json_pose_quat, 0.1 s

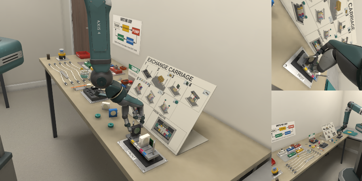R 184 -481 82, -27 -25 -93, 66 -75 1, 23, tips 15 20 124, 15 70 125, 7 45 65. Base. Camera -479 -528 541, 90 8 -42, 12 -99 7
{"arm": {"position": [0.184, -0.481, 0.082], "rotation": [0.070, 0.920, 0.344, -0.175], "gripper": 0.023, "thumb": [0.015, 0.020, 0.124], "index": [0.015, 0.070, 0.125], "middle": [0.007, 0.045, 0.065]}, "base": [0.000, 0.000, 0.000]}

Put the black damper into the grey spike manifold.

{"arm": {"position": [0.184, -0.481, 0.075], "rotation": [0.069, 0.920, 0.343, -0.176], "gripper": 0.008, "thumb": [0.016, 0.027, 0.123], "index": [0.016, 0.064, 0.124]}}
